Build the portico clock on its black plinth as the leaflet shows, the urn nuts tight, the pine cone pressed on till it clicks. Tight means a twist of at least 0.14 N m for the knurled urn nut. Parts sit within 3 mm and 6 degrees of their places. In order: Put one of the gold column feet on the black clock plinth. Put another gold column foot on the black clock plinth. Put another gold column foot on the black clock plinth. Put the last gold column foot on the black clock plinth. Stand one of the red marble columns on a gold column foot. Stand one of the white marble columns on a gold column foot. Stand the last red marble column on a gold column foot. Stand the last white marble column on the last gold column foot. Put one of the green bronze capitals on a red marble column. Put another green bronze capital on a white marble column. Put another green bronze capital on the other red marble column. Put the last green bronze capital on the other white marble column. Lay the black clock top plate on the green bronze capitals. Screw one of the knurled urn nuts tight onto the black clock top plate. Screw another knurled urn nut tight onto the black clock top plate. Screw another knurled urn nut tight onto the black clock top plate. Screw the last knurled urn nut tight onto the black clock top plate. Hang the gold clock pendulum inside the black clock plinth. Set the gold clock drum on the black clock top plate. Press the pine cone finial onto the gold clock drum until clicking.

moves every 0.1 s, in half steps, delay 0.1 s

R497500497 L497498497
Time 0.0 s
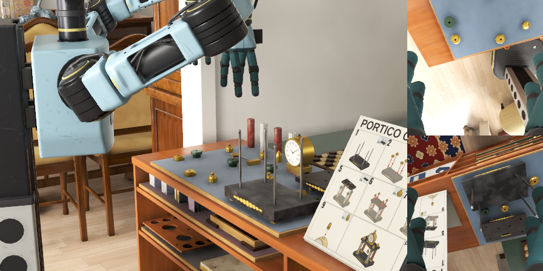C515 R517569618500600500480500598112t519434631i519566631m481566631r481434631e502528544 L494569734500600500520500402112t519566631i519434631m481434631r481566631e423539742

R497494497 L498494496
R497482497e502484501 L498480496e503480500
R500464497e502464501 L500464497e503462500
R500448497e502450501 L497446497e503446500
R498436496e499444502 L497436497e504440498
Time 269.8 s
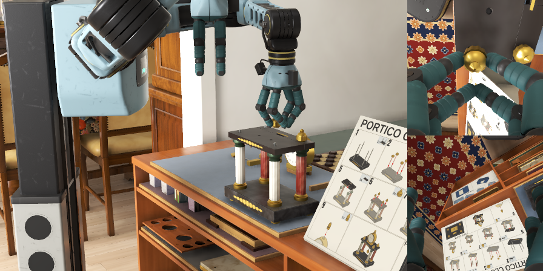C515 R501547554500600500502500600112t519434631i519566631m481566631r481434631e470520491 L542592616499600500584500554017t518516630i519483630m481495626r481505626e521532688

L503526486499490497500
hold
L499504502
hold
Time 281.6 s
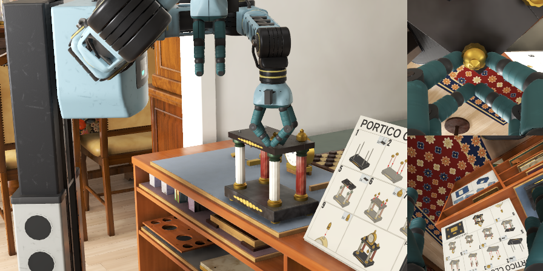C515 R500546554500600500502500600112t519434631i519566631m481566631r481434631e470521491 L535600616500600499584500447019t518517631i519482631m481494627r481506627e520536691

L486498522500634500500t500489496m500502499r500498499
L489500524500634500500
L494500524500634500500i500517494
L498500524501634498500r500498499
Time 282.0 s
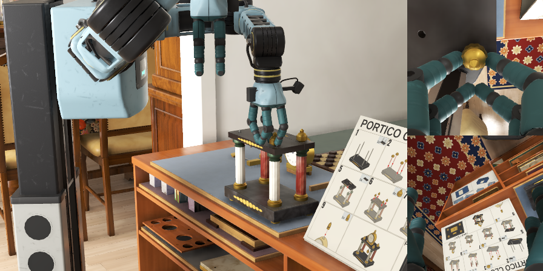C515 R500546554500600500502500600112t519434631i519566631m481566631r481434631e470521491 L533600619500600499519500402019t518517631i519481632m481493627r481507627e519536694

L503500524501636498500
L508500523500636500500
L512500520500634500500
L516500517500634500500e496498512
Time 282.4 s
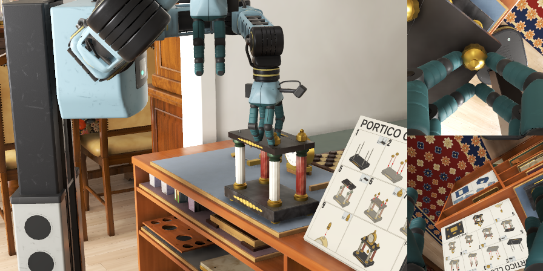C515 R500546555500600500502500600112t519434631i519566631m481566631r481434631e470521491 L533600623500600500441500420019t518517631i519481632m481493627r481507627e518537697

L517500514500634500500e497492505
L520500509500634500500e499494502
L522498505500634500500
L523498499500634500500
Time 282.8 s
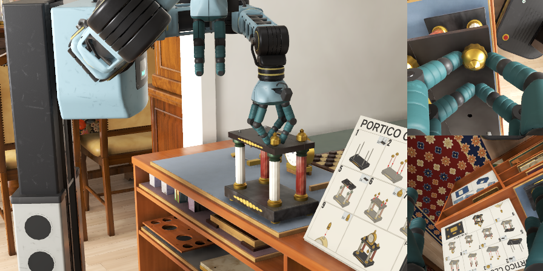C515 R500546555500600500502500600112t519434631i519566631m481566631r481434631e470521491 L537600625500600500401500488019t518517631i519482632m481493627r481507627e518536698

L521500495500634500500
L519500490500634500500
L517500486498632499500
L513498484498620499500
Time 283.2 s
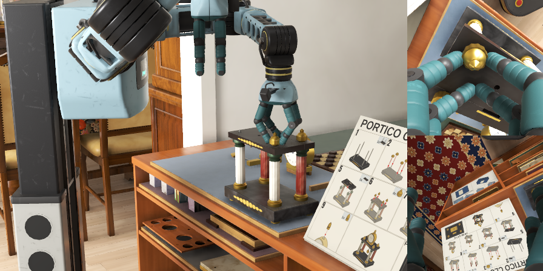C515 R501546555500600500502500600112t519434631i519566631m481566631r481434631e470521491 L541600624499600500423499564019t518517631i519482632m481493627r481507627e519537696

L508498486501602498500
L501498489501568498500
hold
L497500496
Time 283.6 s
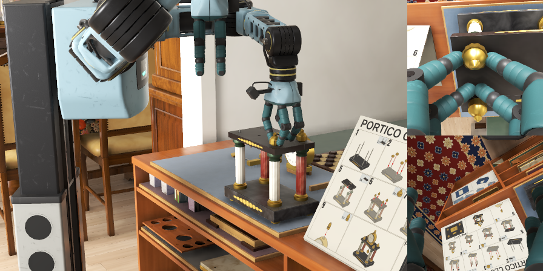C515 R501547555500600500502500600112t519434631i519566631m481566631r481434631e470521491 L542600622500600501461500592019t518517631i519482632m481493627r481507627e519537695

hold
hold
L496498500500496500500t501492497i500513495m500502499
L496498500500488500500t500497500i500504499m500501500r500499500
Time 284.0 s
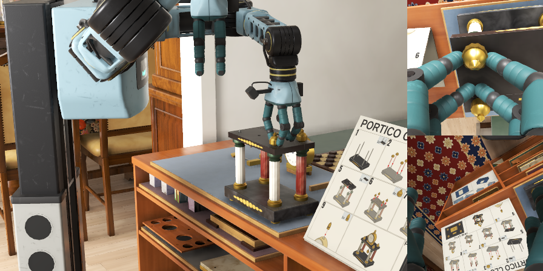C515 R500546555500600500502500600112t519434631i519566631m481566631r481434631e470521491 L542600622500600500461500592019t518517631i519482632m481493627r481507627e519537694

L493498505500462500500t500501500i500499500m500499500r500501500
L489500508500432500500t500503500i500496500m500497500r500503500e497496510
L486500513500402500500t500504499i500495500m500495500r500505500e495492513
L483500514500382500500t500506499i500493499m500488502r500512502
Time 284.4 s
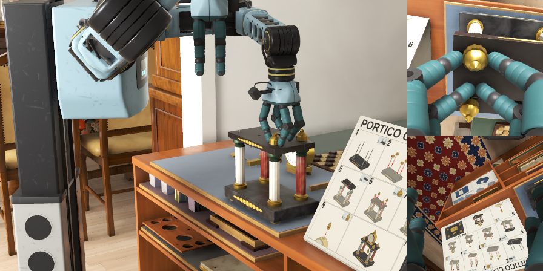C515 R500546555500600500502500600112t519434631i519566631m481566631r481434631e470521491 L541600623500600501431500573026t518521632i519479632m481491628r481509628e519536696

L480500512498372499500t500504500i500496500m500487503r500513503
L479498509498370499500i500498500m500489503r500511503
L479498505500368500500m500493502r500507502
L477498501499368502500i500501500m500496501
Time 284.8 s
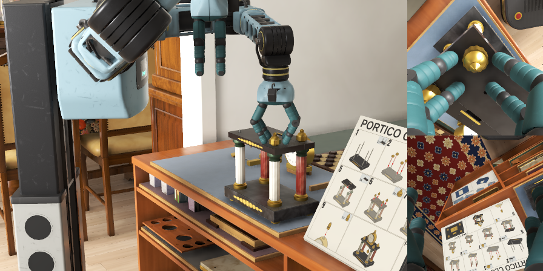C515 R500546555500600500502500600112t519434631i519566631m481566631r481434631e470521491 L538600625500600500400500502034t518525631i519475632m481479631r481522631e518536698

L478500495500368500500
L480500491500368500500
L482500488500368500500m500499500r500501500e504492488
L483498486500368500500e505496487
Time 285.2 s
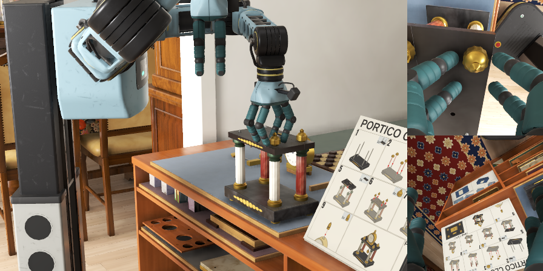C515 R500546555500600500502500600112t519434631i519566631m481566631r481434631e470521491 L534600623500600500430500429033t518525631i519476632m481477631r481523631e518536697

L488498484500368500500e505496487
L492500482500368500500e506502485
L497500480498368499500e506498481
L500498479500368500500
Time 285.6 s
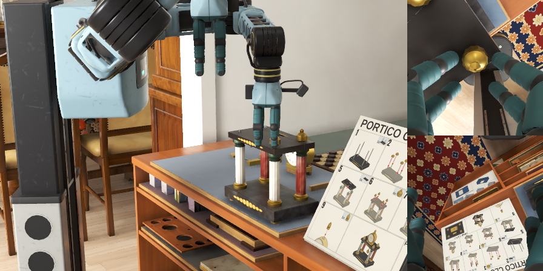C515 R500547555500600500502500600112t519434631i519566631m481566631r481434631e470521491 L533600620499600500503500400033t518525631i519476632m481476631r481524631e519536694

L505498482500368500500
L509498484500368500500
L511500488500368500500
L513500489500368500500
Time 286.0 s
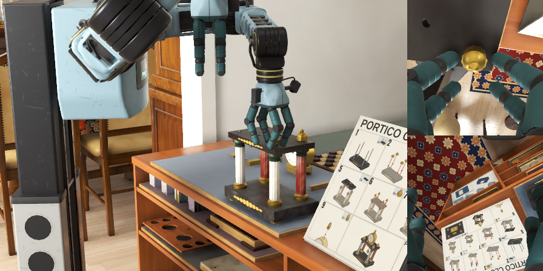C515 R501547554500600500502500600112t519434631i519566631m481566631r481434631e470521491 L535600616499600500575500434033t518525631i519476632m481476631r481524631e520536691

L515500492500368500500
L518498496501368498500
L520498502501368498500
L519498506501368498500
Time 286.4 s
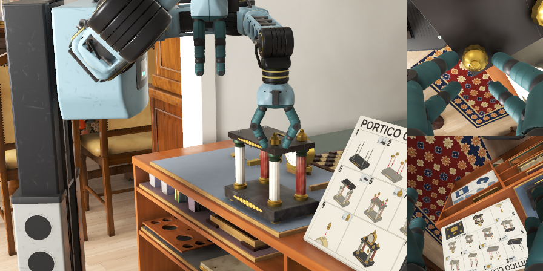C515 R501547554500600500502500600112t519434631i519566631m481566631r481434631e470521491 L538600615500600500600500509033t518525631i519476632m481476631r481524631e521536689

L518500510498368499500
L516500513498368499500
L511500517498368499500e498494508
L509498521500370500500e497490510
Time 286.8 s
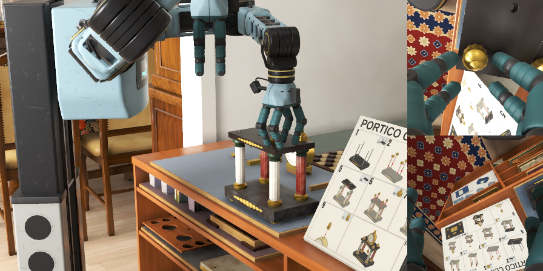C515 R501546555500600500502500600112t519434631i519566631m481566631r481434631e470521491 L541600617500600500561500579033t518525631i519476632m481476631r481524631e520536690

L506498519500382500500
L502500517500400500500
L501500512500436500500
hold
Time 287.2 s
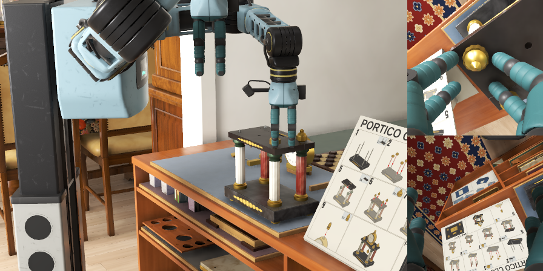C515 R500547555500600500502500600112t519434631i519566631m481566631r481434631e470521491 L542600620500600500503500600033t518525631i519476632m481476631r481524631e520535692

L498498504500490500500
hold
hold
Lt501494499i500506499m500505500r500495500
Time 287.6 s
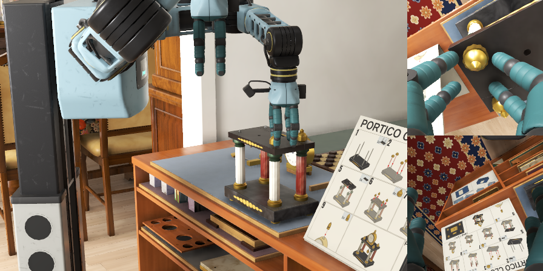C515 R500547555500600500502500600112t519434631i519566631m481566631r481434631e470521491 L542600620500600500499500600033t518525631i519476632m481476631r481524631e520535692

hold
Lt500494500i500506500
Lt500496500i500505500m500505500r500495500
Lt500501500i500505500m500505500r500495500
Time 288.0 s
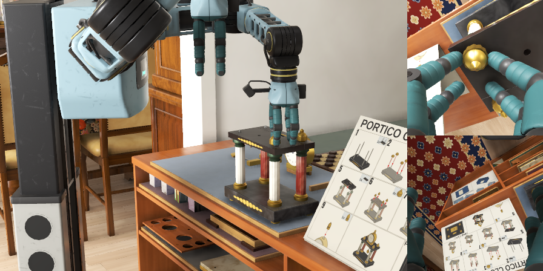C515 R500547555500600500502500600112t519434631i519566631m481566631r481434631e470521491 L542600620500600500499500600022t519519631i519481631m481481631r481519631e520535692

Lt500494498i500508497m500508498r500492498
Lt500482492i500526487m500524488r500476488
Lt500472485i500539475m500536476r500464476
L497500501500506500500i500538475m500530479r500470479
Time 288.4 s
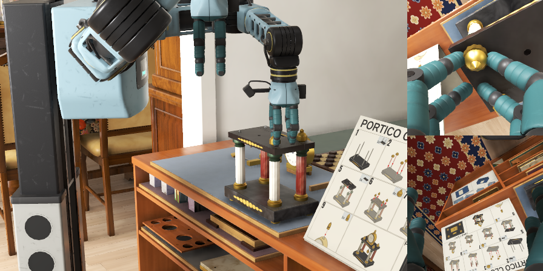C515 R501547555500600500502500600112t519434631i519566631m481566631r481434631e470521491 L542600620500600500499500600017t519517630i519484631m481495626r481505626e520535692

L497498496500532500500t500474487i500537477m500523484r500476484
L496498491500564500500t500476489i500536478m500522486r500478486
L491498486500598500500
L489498483500618500500m500521486
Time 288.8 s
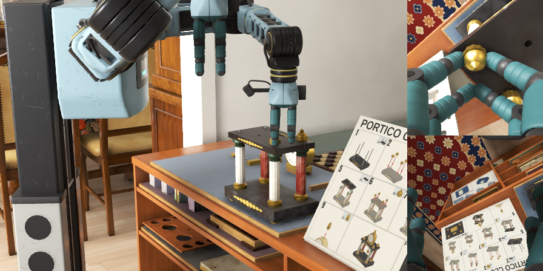C515 R501547555500600500502500600112t519434631i519566631m481566631r481434631e470521491 L542600619500600500531500595017t519516630i519484631m481495626r481505626e520535691

L485498485500628500500t500477489i500535479m500521487r500479487
L483498486500632500500i500534480m500520487r500480487
L480498491500632500500t500478490i500534481m500520488r500480488
L478498495500632500500i500533481m500519488r500481488
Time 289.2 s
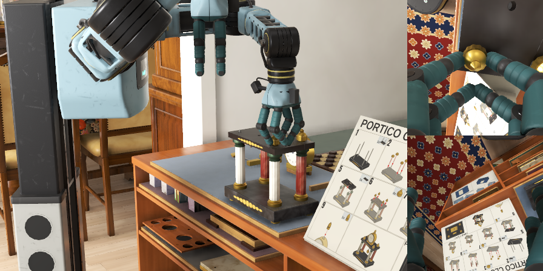C515 R500547554500600500502500600112t519434631i519566631m481566631r481434631e470521491 L540600616500600500590500544017t519517630i519484631m481495626r481505626e521536689

L478498499500632500500
L478498504500634500500e499494502
L477498508500634500500
L480498512500634500500t500479491i500532482m500518489r500482489
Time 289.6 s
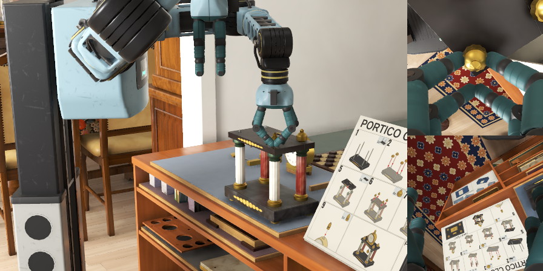C515 R500547554500600500502500600112t519434631i519566631m481566631r481434631e470521491 L536600616500600500593500464017t519516630i519483631m481495626r481505626e520536690

L483498516500632500500
L485498519500632500500
L489498521500632500500
L493498521500634500500m500518490
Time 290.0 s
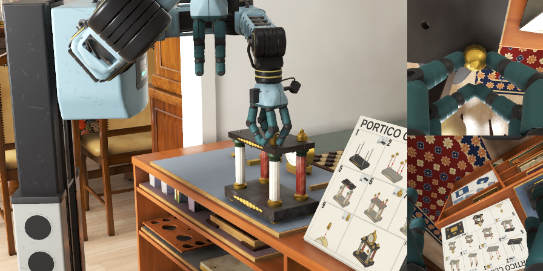C515 R500546555500600500502500600112t519434631i519566631m481566631r481434631e470521491 L533600618500600500538500407017t519517630i519483631m481495626r481505626e520536693

L498498521500634500500t500480491i500531483m500517490r500483490
L502498522500632500500e494498519
L506498522500632500500e494492515
L510498519500632500500
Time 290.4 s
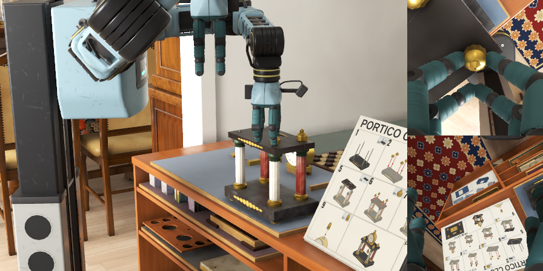C515 R500546555500600500502500600112t519434631i519566631m481566631r481434631e470521491 L533600622499600500458500409017t519517630i519483631m481495627r481505626e519536696

L514498517500634500500
L516498513500634500500
L518498510498634499500
L520498504498632499500
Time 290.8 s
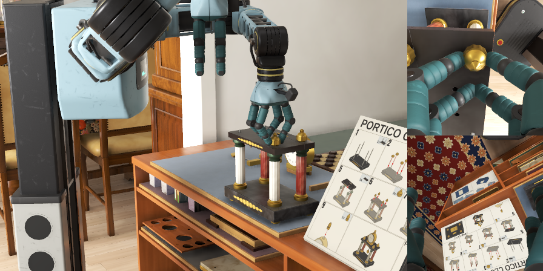C515 R501546555500600500502500600112t519434631i519566631m481566631r481434631e470521491 L536600625500600500405500469017t519517630i519483631m481495627r481505626e518536698

L521498500500632500500
L520498497500632500500
L518498492500634500500e505494487
L516498488500632500500
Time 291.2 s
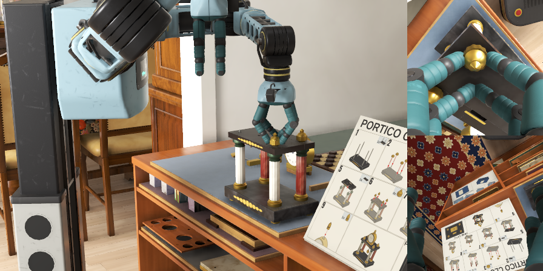C515 R501546555500600500502500600112t519434631i519566631m481566631r481434631e470521491 L540600624500600500412499548017t519517630i519483631m481495627r481505626e518537697

L512498486500620500500
L507498488500600500500
L502498492498564499500
L500498496498532499500
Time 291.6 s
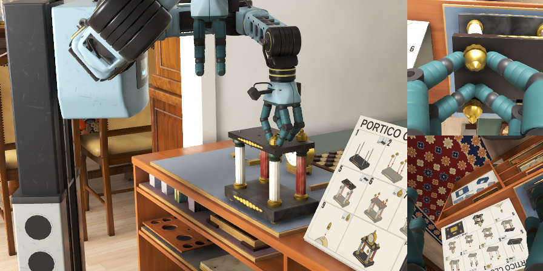C515 R501547555500600500502500600112t519434631i519566631m481566631r481434631e470521491 L542601622500600500458500591017t519517630i519484631m481495627r481505626e519537694

Lt499481492i501531483
hold
hold
hold
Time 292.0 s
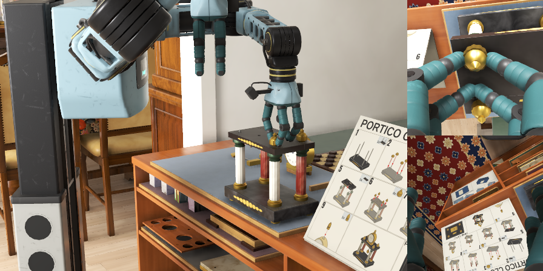C515 R500546555500600500502500600112t519434631i519566631m481566631r481434631e470521491 L542601622500600500462500593017t518517630i519484631m481495627r481505626e519537694

hold
L497498501500496500500t500490497i501516494m500509496r500492496
L496498503500488500500t501500500i500501500m500499500r500499500
L494498506500462500500t500502500i500498500m500498500r500502500
L492500511500432500500t500504500i500496500m500496500r500504500
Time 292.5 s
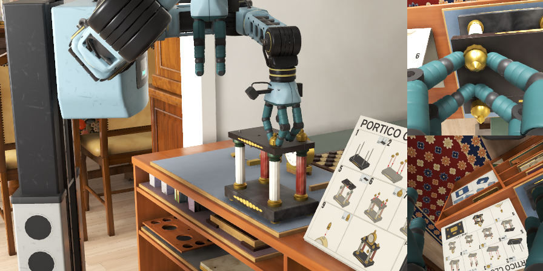C515 R501546555500600500502500600112t519434631i519566631m481566631r481434631e470521491 L542600622500600500458500591020t518518631i519483631m481493627r481506627e519537695

L488500514500402500500t500506500i500494500m500490502r500510502
L483500514500382500500t500507500i500494500m500488503r500513503
L480498512500372500500t500503500i500496500m500488503r500512503
L479498509500370500500m500491502r500509502
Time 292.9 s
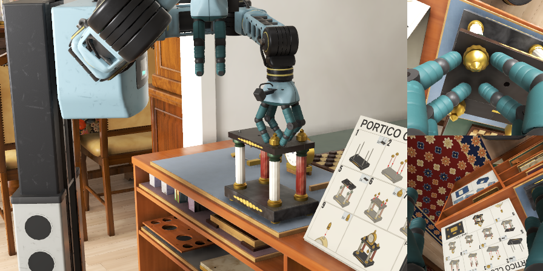C515 R500547555500600500502500600112t519434631i519566631m481566631r481434631e470521491 L540600624500600500414500551032t518525631i519477631m481484629r481516629e518537697

L477500506500368500500r500506501e497492505
L477500501500368500500t500499500m500496501r500504501
L477500497500368500500
L480498491500368500500
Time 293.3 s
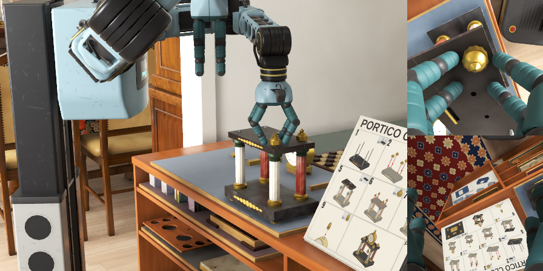C515 R500547555500600500502500600112t519434631i519566631m481566631r481434631e470522491 L536601624500600500404500472033t518525631i519476631m481477631r481523631e518536698

L482498488500368500500
L485498485500368500500
L488500484498368499500
L492500482498368499500
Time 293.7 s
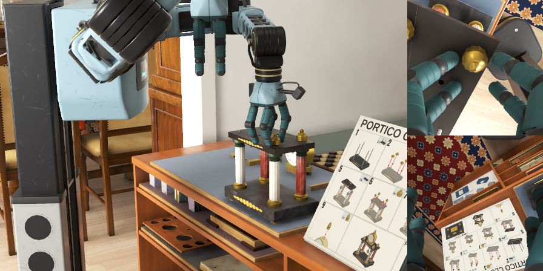C515 R500546555500600500502500600112t519434631i519566631m481566631r481434631e470522491 L534600622500600500454500411033t518524631i519476631m481476631r481524631e519536696

L494500481500368500500
L499498481500368500500
L505498482500368500500
L510500482500368500500e506494481
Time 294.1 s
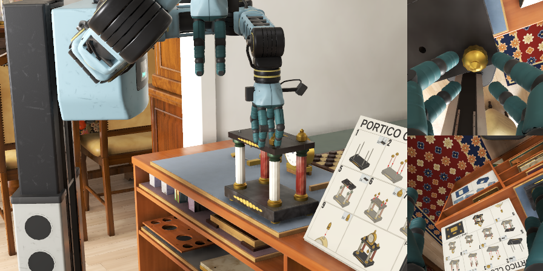C515 R500547555500600500502500600112t519434631i519566631m481566631r481434631e470522491 L533600618500600500533500406033t518524631i519476631m481476631r481524631e520537693

L512500486500368500500
L515500490498368499500
L517498493498368499500
L518498496500368500500
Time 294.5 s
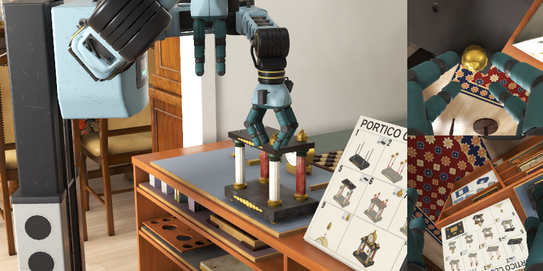C515 R500547554500600500502500600112t519434631i519566631m481566631r481434631e470521491 L536601616500600500591500460033t518524631i519476631m481476631r481524631e520536690

L518498501500368500500
L518500505500368500500
L518498510501368498500
L517498514500368500500
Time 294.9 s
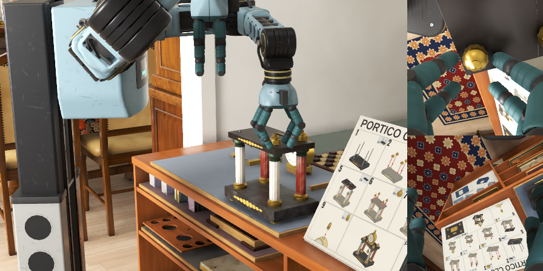C515 R501547554500600500502500600112t519434631i519566631m481566631r481434631e470521491 L539601616500600500592500539033t518524631i519476631m481476631r481524631e521536690

L513498518500368500500
L510500519500370500500e497492510
L506500519500382500500
L502498517500400500500
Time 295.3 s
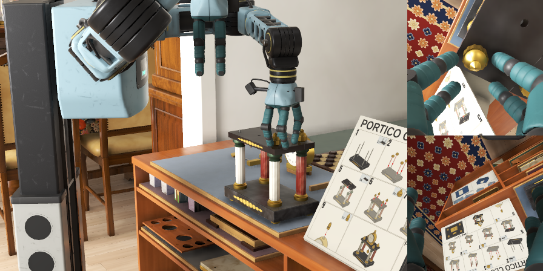C515 R501546555500600500502500600112t519434631i519566631m481566631r481434631e470521491 L542600618500600500536500593032t518524631i519476631m481476631r481524631e520535691

L498498512500436500500
L498500508500468500500
L498500504
hold
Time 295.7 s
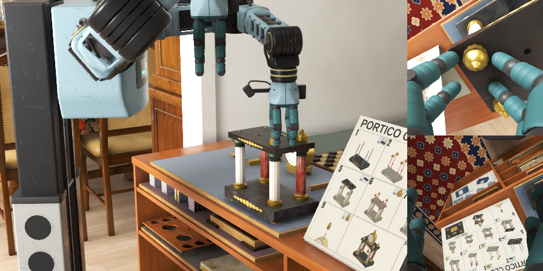C515 R500547555500600500502500600112t519434631i519566631m481566631r481434631e470521491 L542600620500600500499500600032t518524631i519476631m481476631r481524631e520535692

hold
Lt500495500i500505500m500505500r500495500
Lt500490500
Lt500496500i500505500
Lt500499500i500505500m500505500r500495500
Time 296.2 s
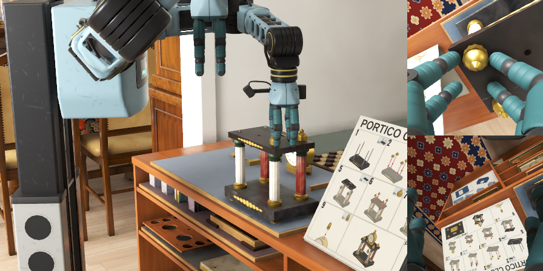C515 R500547555500600500502500600112t519434631i519566631m481566631r481434631e470521491 L542600620500600500499500600024t518519631i519479631m481480631r481520631e520535692

Lt500502500i500502500m500505500r500495500
Lt500499500m500501500r500499500
Lt500486495i500520492m500518492r500482492
Lt500476489i500533482m500530483r500470483
